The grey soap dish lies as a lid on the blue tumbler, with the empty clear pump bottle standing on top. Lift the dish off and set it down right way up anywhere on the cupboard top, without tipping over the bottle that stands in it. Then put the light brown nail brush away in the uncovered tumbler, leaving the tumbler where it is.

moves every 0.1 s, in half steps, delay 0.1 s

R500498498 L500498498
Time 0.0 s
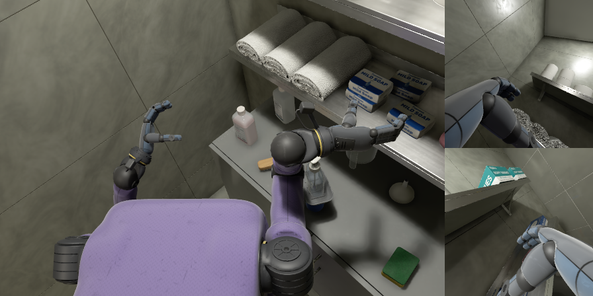C552 R550652377564514575576500435083t517489604i526592607m507592607e502715388 L427675415597491524526542413083t517511604i526408607m507408607e359756370

R500494496e490500498 L500494496
R498484496e472490499 L500484496e514494494
R498472494e458476495 L498472494e524484487
R500462494e456468491 L498462496e522472483
R500454494e458460487 L500454496502500500500e520462485
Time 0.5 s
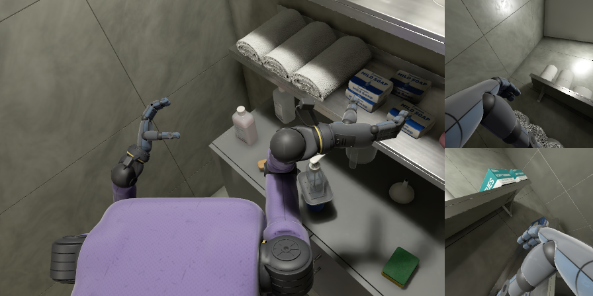C552 R550648377564514575576500435083t517489604i526592607m507592607e497712388 L427671414597491524526542413083t517511604i526408607m507408607e362755369

R500446496e462450489 L500446496e522456493
R498446498e468452491 L500446498e518456497
R498452498e476458489 L500452498e512456494
R500454498e478460489 L500454498e510458492
R500456498502500500500e480462489 L500456498e508458490
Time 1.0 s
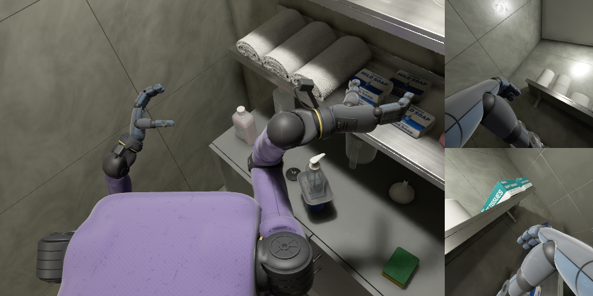C552 R550636377564514575576500435083t517489604i526592607m507592607e487698385 L427658414597491524526543413083t517511604i526408607m507408607e366743367

R500456498e482464489 L500458498e506458490
R500456498e484462488 L498456498e506458492
R500456498e482460491 L500454498e508458494
R500460498e484462488 L500458498e506460492
R500458498e486462490 L500460498e506460492
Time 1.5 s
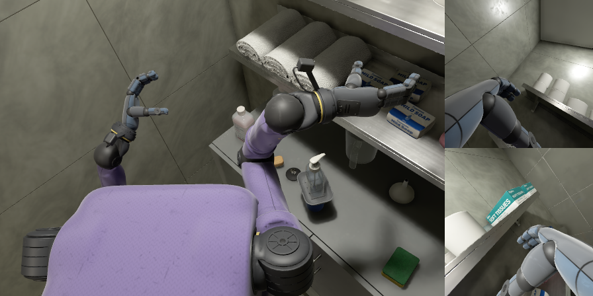C552 R550624377564514575576500435083t517489604i526592607m507592607e482687382 L427646414597491524526542413083t517511604i526408607m507408607e369732365

R498458498e486460490 L500458498e506460492
R500456496e484458490 L500456498e508458494
R500456496e484458490 L498456498e508458494
R500458498e484460490 L500458498e506460494
R500458498e484460490 L500458498e508460494
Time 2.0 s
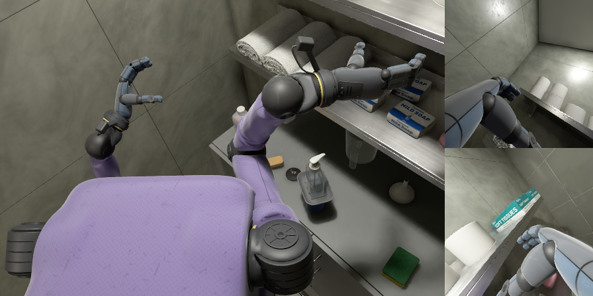C552 R550613377564514575576500435083t517489604i526592607m507592607e478675380 L427636414597491524526542413083t517511604i526408607m507408607e370721362

R500458500e482458491 L500460498e508460492
R500464498e480464489 L500466498e506464486
R498476498e482476489 L500476496e506472484
Re488490492 L500488496e508486492
R500496498 Le506496500
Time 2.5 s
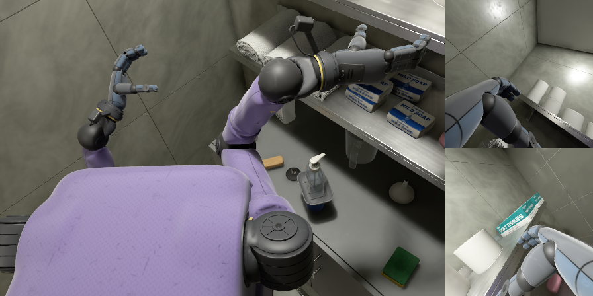C552 R550605377564514575576500435083t517489604i526592607m507592607e473665378 L427628414597491524526542413083t517511604i526408607m507408607e372711359

hold
hold
hold
R476506515494498496500t500503501i500497500m500497500e510532492
R453518537488496492500t500511501i500488500m500488500e520562483
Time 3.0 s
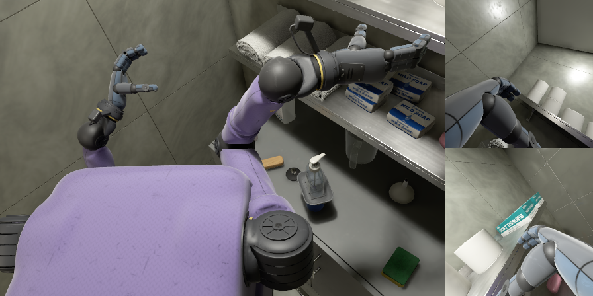C552 R549605378564514575576500435083t517489604i526592607m507592607e473665377 L427628415597491524526542413083t517511604i526408607m507408607e373711359

R438530554484494492500t500511501e531578479
R430538560482492493500t500513501i500488500m500488500e541576477
R428544560480492493500t500511500i500488500m500488500e549570474 L500496498
R428550556480492493500t500512500i500488500m500488500e553560474
R432558552480492493500t500511500i500488500m500488500e557550476
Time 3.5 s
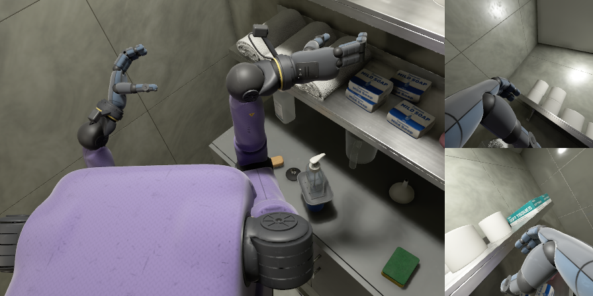C552 R534614392561521576579486440058t517504606i526577607m507577607e481683372 L427628415597491524526542413083t517511604i526408607m507408607e373711359

R435564548480494495500t500511500i500488500m500488500e559542478
R439570544478494495500t500510500i500488500m500488500e557532480
R443576540476494495500t500509500i500488500m500488500e539530477
R447580534476494497500t500509500i500494500m500494500e509536470
R449584530476494497500t500500499i500499500m500499500e493536466
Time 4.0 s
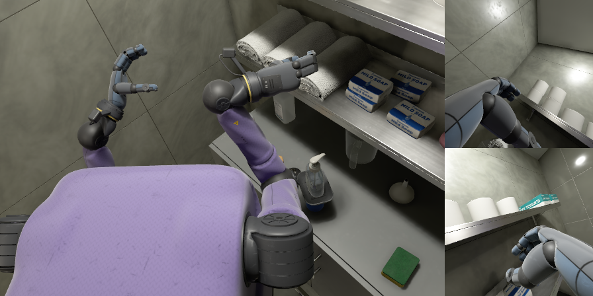C552 R517633405559533574581470449024t517519606i526559607m507559607e495694365 L427628415597491524526542413083t517511604i526408607m507408607e373711359

R451588526474494497500t501509497i500492497m500496498e497536466
R457590521474494495500t500503500i500498500m500498500e497534466
R462592515474496495500t501509498i500493498m500496499e493534462
R464596511474496497500t502518494i500487495m500494498e489534460
R468596505472496497500t500502500i500498500m500499500e489530458
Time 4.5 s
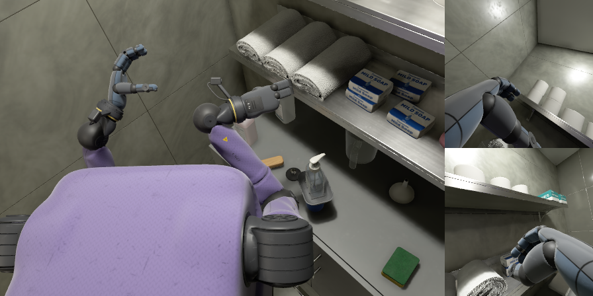C552 R503661412557549566581455463008t517528604i526552606m507552606e494704355 L427628415597491524526542413083t517511604i526408607m507408607e373711359

R472598501472498497500t499495502i500504501m500504501e491530458
R476600495472500497500e493528458
R480602491470500497500e493526458
R484600484470500495500
R485598478470500495500
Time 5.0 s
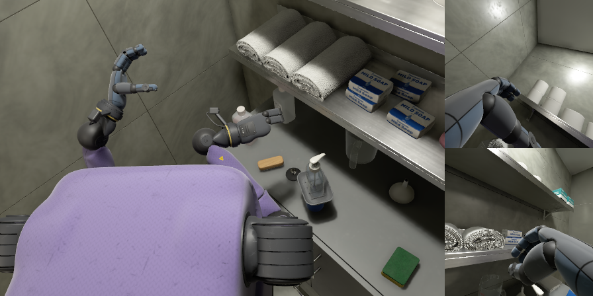C552 R497686412558562553580445477011t517527605i526554606m507554606e492712344 L427628415597491524526542413083t517511604i526408607m507408607e373711359

R489598470472500495500
R493596466472502497500
R499596462470502495500
R499594458470502495500
R501594454470502495500
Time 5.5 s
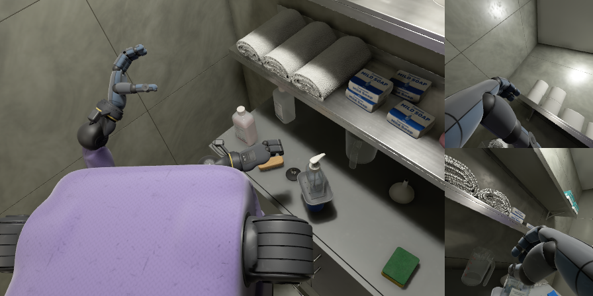C552 R494716402562572532577436494012t517527605i526554606m507554606e491718331 L427628415597491524526542413083t517511604i526408607m507408607e373711359

R501592454470504495500e489512454
R503584456472504495500
R503572460476502495500
R501554470482502497500
R501534478488502498500
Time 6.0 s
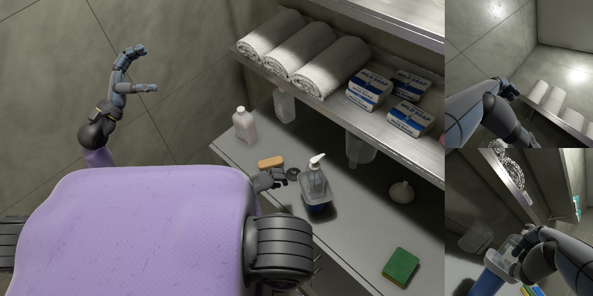C552 R495739390566574512573433509012t517527605i526554606m507554606e489721320 L427628415597491524526542413083t517511604i526408607m507408607e373711359

R500516488
hold
hold
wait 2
R500496498
R500494498
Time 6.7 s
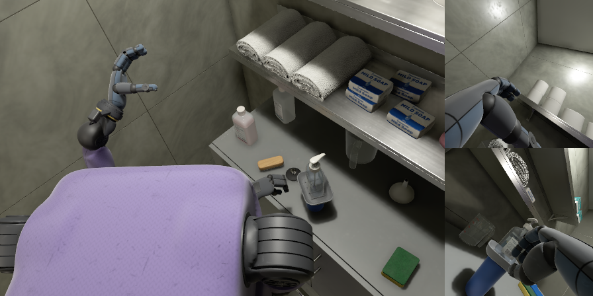C552 R494742388566574509573433511012t517527605i526554606m507554606e488721318 L427628415597491524526542413083t517511604i526408607m507408607e373711359

hold
hold
hold
R520506501
R538514505e508502492
R548518507500502500500e504502488
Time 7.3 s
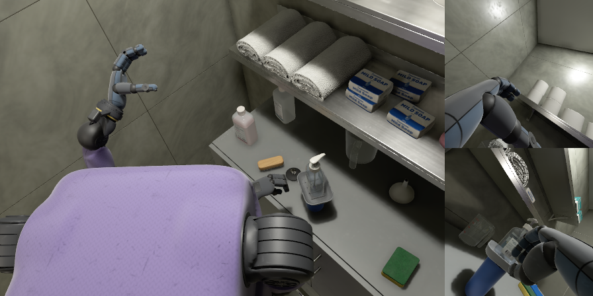C552 R496742389566574509573433511012t517527605i526554606m507554606e489722318 L427628415597491524526542413083t517511604i526408607m507408607e373711359

R548518505e508500494
R542518505
R534520505502500500500
R522518503
R510514500
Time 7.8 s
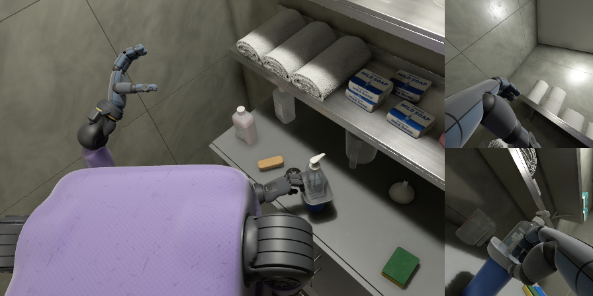C552 R507748391567574509573433510012t517527605i526554606m507554606e492722316 L427628415597491524526542413083t517511604i526408607m507408607e373711359

R502506498
R500500498
R500498498
hold
Rt500505500i500496500m500496500
hold
Rt500505500i500496500m500496500
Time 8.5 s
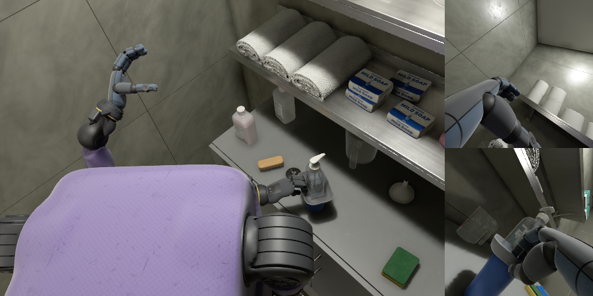C552 R509751391566574509574433510009t517528606i526553606m507553606e492722316 L427628415597491524526542413083t517511604i526408607m507408607e373711359

Rt500505500i500496500m500501500
Rt500504500i500496500
Rt500499500i500495500
Rt500499500
hold
hold
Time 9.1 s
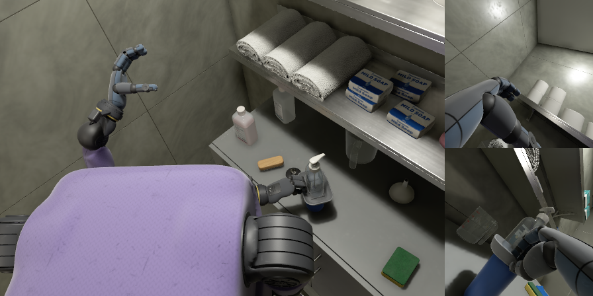C552 R509750391567574509573433510004t517531606i526551607m507551607e492722316 L427628415597491524526542413083t517511604i526408607m507408607e373711359

Rt500502500i500499500m500499500
Rt501513495i500492496m500495498
Rt503524489i500485492m500491496
Rt504530484i500479488m500488494
Rt504528485
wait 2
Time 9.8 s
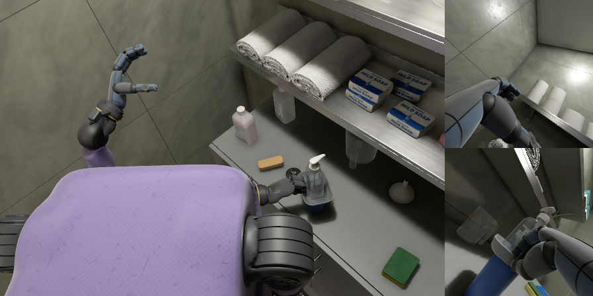C552 R509751391566574509574433510000t517535605i526549606m507549606e492722316 L427628415597491524526542413083t517511604i526408607m507408607e373711359

R500486498
R502476496
R514474486500498498500
R527478475500494498500
R543488465500488500500
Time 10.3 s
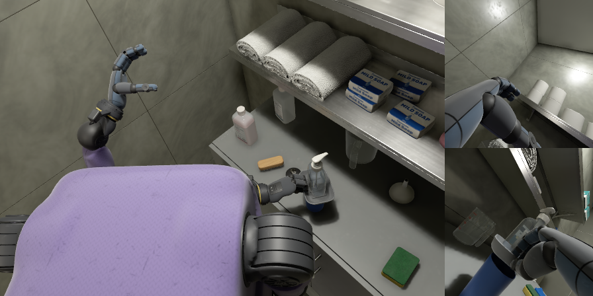C552 R511747389566574509573433511000t517535605i526549606m507549606e494722314 L427628415597491524526542413083t517511604i526408607m507408607e373711359

R553496456500486500500
R559500452500486498500
R559502452500486498500
R559504452500486498500e568482438
R557506452500486498500e568476440
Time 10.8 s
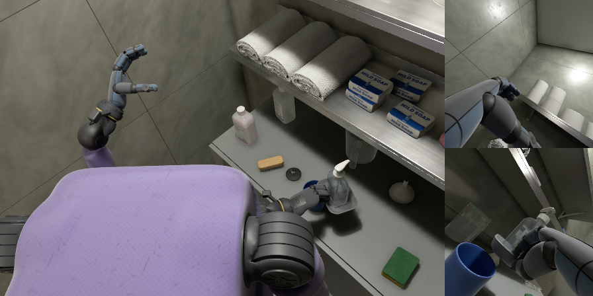C552 R525747378565574518571433520000t517535605i526549606m507549606e508721298 L427628415597491524526542413083t517511604i526408607m507408607e373711359

R555516454500486498500
R549528460500488500500
R537542469500492500500
R525552477502496498500
R514560486502498498500
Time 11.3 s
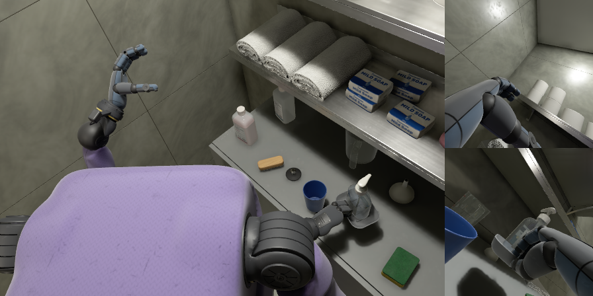C552 R538755368562574525569433528000t517535605i526549606m507549606e522715285 L427628414597491524526542413083t517511604i526408607m507408607e373711359

R506560492500498500500
R504554496
R502546498
R500536498
R500524496
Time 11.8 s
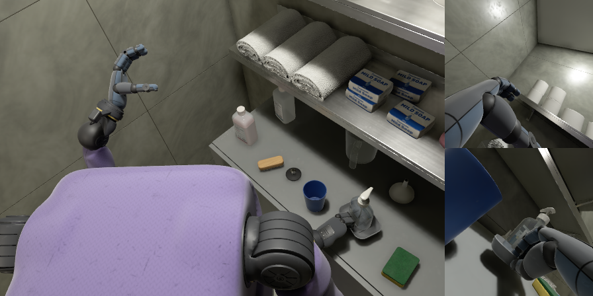C552 R540770367562574525569433528000t517535605i526549606m507549606e519716287 L427628415597491524526542413083t517511604i526408607m507408607e373711359

R500510498
R498502498
hold
R498496498
hold
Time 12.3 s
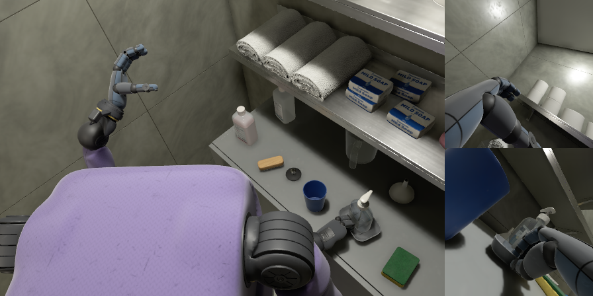C552 R540773366562574525569433528000t517535605i526549606m507549606e518717288 L427628415597491524526542413083t517511604i526408607m507408607e373711359

R500500498t503526486
R500502498
R498504500
R498504500
R498504498
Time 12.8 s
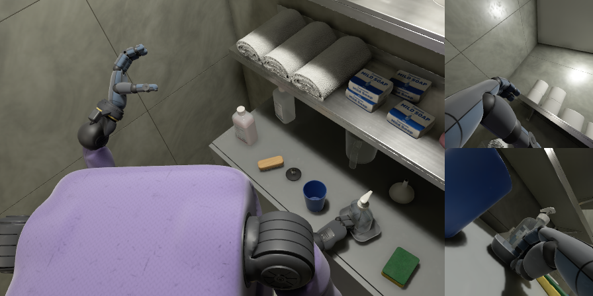C552 R540775367562574525569433528000t517535605i526549606m507549606e518717289 L427628415597491524526542413083t517511604i526408607m507408607e373711359

R498504498
hold
R498496498
hold
hold
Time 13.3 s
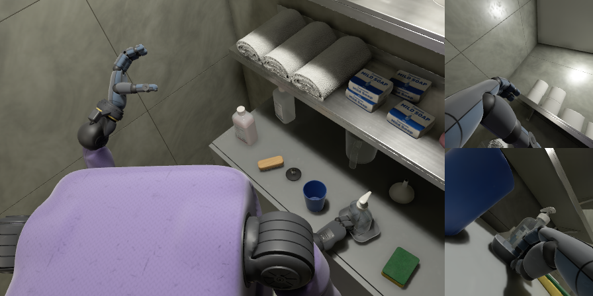C552 R540775367562574525569433528000t517535605i526549606m507549606e517718290 L427628415597491524526542413083t517511604i526408607m507408607e373711359

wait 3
R500498498t503524488i500482490
Rt501511496i500491496m500495498
Rt500499500i500501500m500501500
Rt500497500i500503500m500503500
Rt500496500i500504500m500504500
Ri500503500m500503500
Ri500502500m500502500
Rt500497500
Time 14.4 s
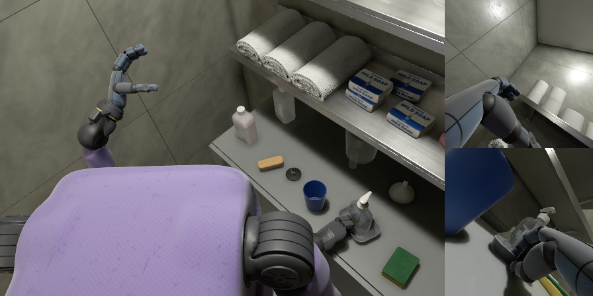C552 R540776366562574525568433528007t517531605i526553607m507553607e517718290 L427628415597491524526542413083t517511604i526408607m507408607e373711359

Rt500497500
Rt500497500
Rt500497501
Rt500497501
Rt500496501
R498498498t500494501i500502500m500502500
R490486494t501480500i500514500m500514500
R478468489t501464498i500526500m500525500
R455456479500498500500t501462496i500524500m500523500
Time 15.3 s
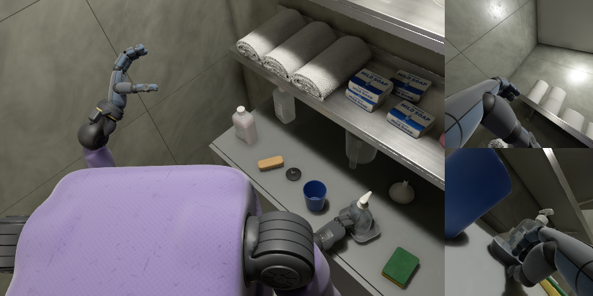C552 R539774366562574525569433528026t517520606i526561607m507561607e517718289 L427628415597491524526542413083t517511604i526408607m507408607e373711359

R429452474500498498500t500474497m500515500
R413466481494492492500t501496500
R410486499486484484500t501507502m500502500
R414500517481478481500t499509502
R421506528479476481500t499506501
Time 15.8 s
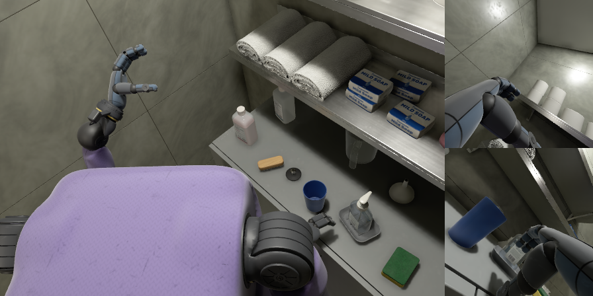C552 R521766363564572526563431536072t518493605i526580607m507580607e511718284 L427628414597491524526542413083t517511604i526408607m507408607e373711359

R427506534477474481500
R429504538477474483500
R433500544476474487500e485510536
R437496550474474489500e489508538
R442494556474472491500
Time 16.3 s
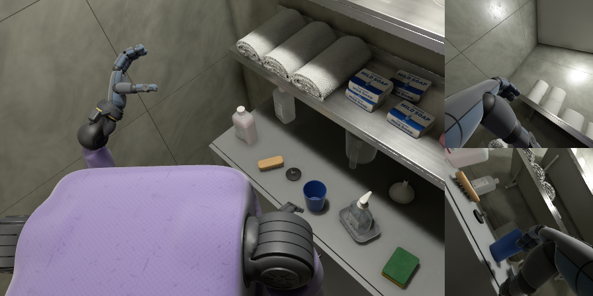C552 R501767373569567527540433563066t517499606i526581607m507581607e504721292 L427628415597491524526542413083t517511604i526408607m507408607e373711359

R444492560474472493500
R448486566472474495500
R452484571472474499500
R456480577470476501500
R460478579470476501500
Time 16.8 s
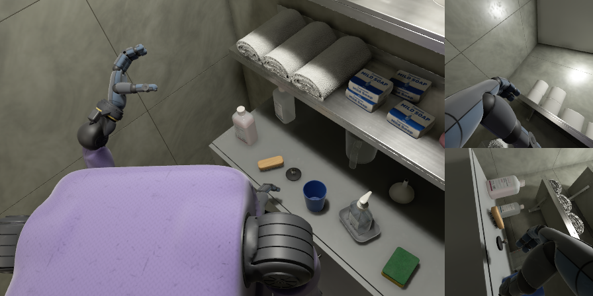C552 R486765393565571527515453587066t517499606i526581607m507581607e501722303 L427628415597491524526542413083t517511604i526408607m507408607e373711359

R467474583470476503500e490496568
R471472585468478505500e492490576
R475468589468478509500
R477468593468478509500
R483472593468480509500
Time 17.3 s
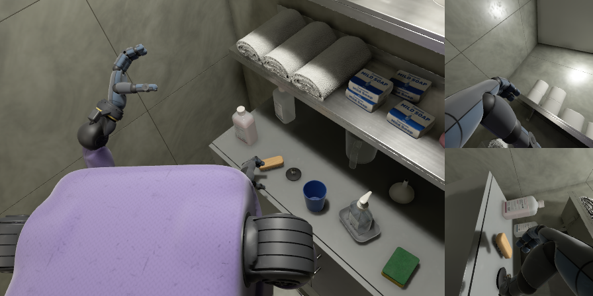C552 R477758416557580518496480598066t517499606i526581607m507581607e497721322 L427628415597491524526542413083t517511604i526408607m507408607e373711359

R487480590468482511500
R496502568476488511500
R505528538488492506500
R508530512
R506512502
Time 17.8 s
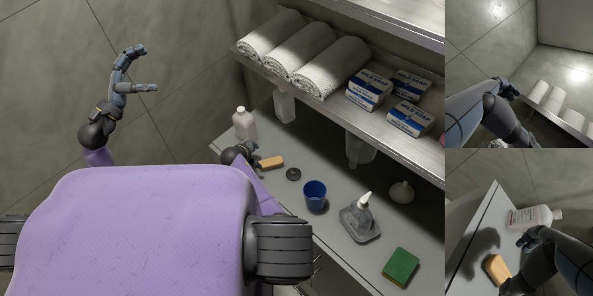C552 R475760434549587508484500599066t517499606i526581607m507581607e493713342 L427628415597491524526542413083t517511604i526408607m507408607e373711359

R502500498500500500500
hold
Rt500502500i500498500m500498500
R504510498t500505500i500495500m500495500
R510528502
R514540504500502500500t499505500i500495500m500495500
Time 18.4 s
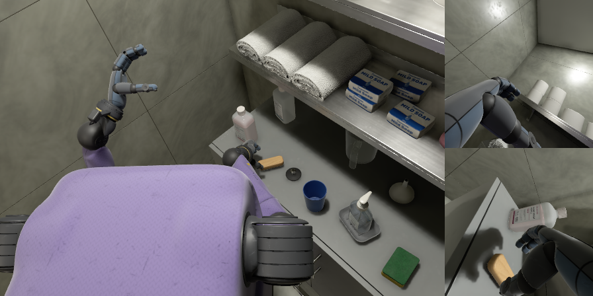C552 R476763434549587508484500599061t517502606i526578607m507578607e493713343 L427628415597491524526542413083t517511604i526408607m507408607e373711359

R514542504t499505500i500495500m500495500
R512538502i500495500m500495500
R508530500t500504500i500495500m500495500
R504518498t500504500i500495500m500495500
Rt500504500i500495500m500495500
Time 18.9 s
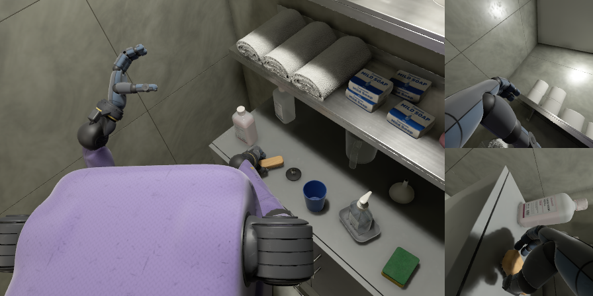C552 R479773435549587507485500599048t517508606i526571607m507571607e492712345 L427628415597491524526542413083t517511604i526408607m507408607e373711359

Rt500504500i500495500m500495500
Rt500504500i500495500m500495500
Rt500504500i500495500m500495500
Rt500504500i500494500m500494500
Rt500504500i500494500m500494500
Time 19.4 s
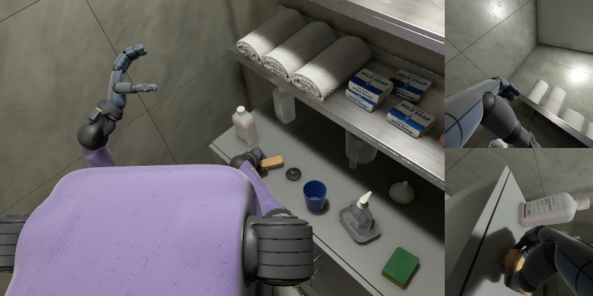C552 R479774435549587507485500599035t517513606i526564607m507564607e492711345 L427628415597491524526542413083t517511604i526408607m507408607e373711359

Rt500501500i500499500m500499500
Rt501510499i500494498m500497499
Rt502519496i500489496m500495498
Rt502524494i500485494m500492497
hold
Rt501524494i500483494m500490497
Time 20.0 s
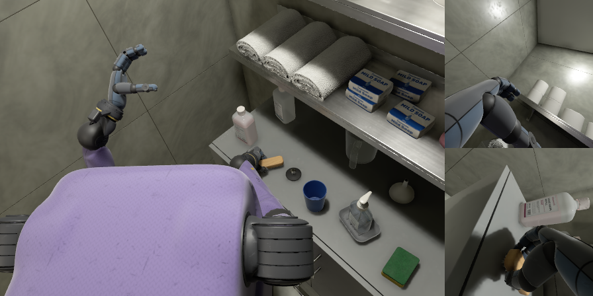C552 R479774435549587507485500599031t517515606i526561607m507561607e492711345 L427628415597491524526542413083t517511604i526408607m507408607e373711359

hold
hold
hold
R504468494500502500500
R510438488502508500500
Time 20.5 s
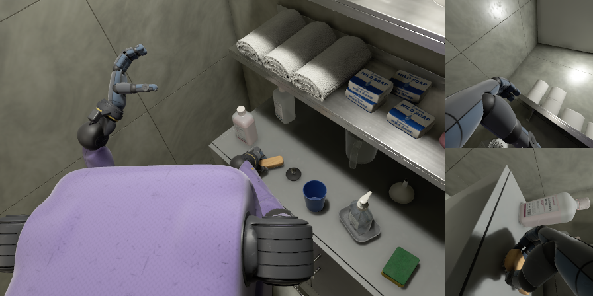C552 R479774435549587507485500599030t516515606i526561606m507561606e492711345 L427628415597491524526542413083t517511604i526408607m507408607e373711359

R523424471506518502500e529516473
R537422459508528506500e547514473
R543430455510532512500e559508476
R541442459514532516500e561502480
R535452463517528520500e555500478
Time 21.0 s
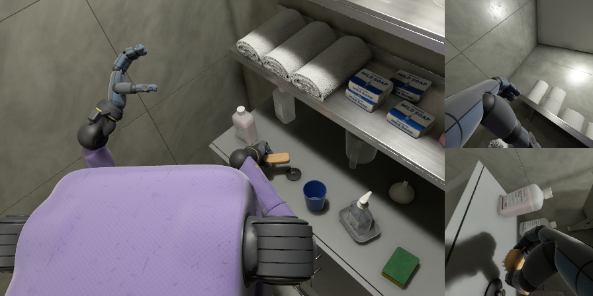C552 R486756428546589503504494600030t516515606i526561606m507561606e502715338 L427628415597491524526542413083t517511604i526408607m507408607e373711359

R531460465517526522500e539506469
R529464467517524524500
R529468467517524524500
R529470469517522526500
R527472471519522525500
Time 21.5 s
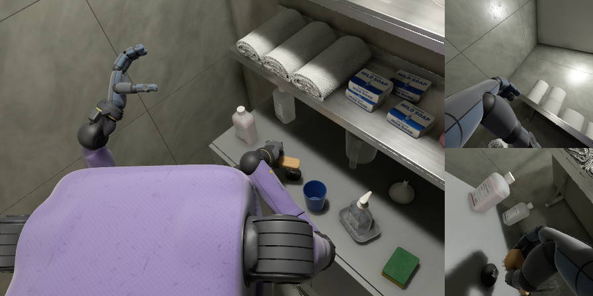C552 R494747420530595507527484595030t516515606i526561606m507561606e512717328 L427628415597491524526542413083t517511604i526408607m507408607e373711359

R527474473519520525500
R525476473519520525500
R523478473519520525500
R523480473519518525500
R523482475519518527500
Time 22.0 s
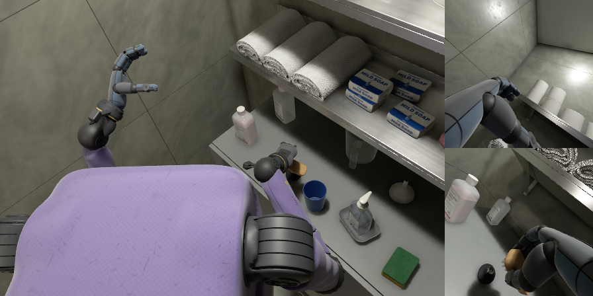C552 R501740413509598520550478584030t516515606i526561606m507561606e515719316 L427628415597491524526542413083t517511604i526408607m507408607e373711359

R523482475521518527500
R521484475521518525500
R521484475519518525500e501500456
R519486477519518527500
R521486477521518527500
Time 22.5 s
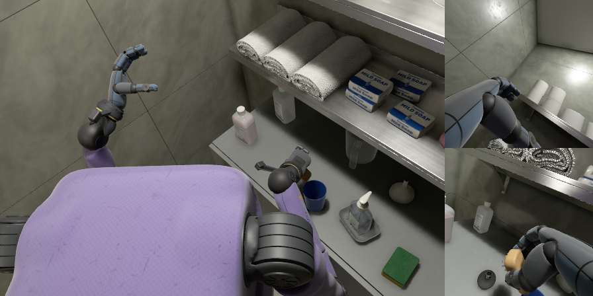C552 R507735406489591539571480568030t516515606i526561606m507561606e515720303 L427627415597491524526542413083t517511604i526408607m507408607e373711359

R519488475521516527500
R519486475521516527500
R519488477521518527500
R519488477521518525500
R523492471519516525500
